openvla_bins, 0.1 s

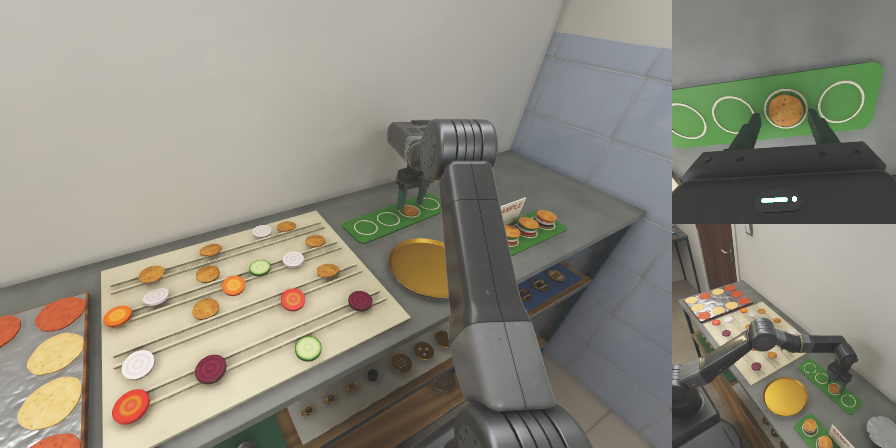R 232 -64 1041, -4 80 60, 87 -27 42, 67. Base. Camera 601, 3 -80 -60

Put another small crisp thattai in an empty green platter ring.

115 124 120 127 127 125 144 128 128 128
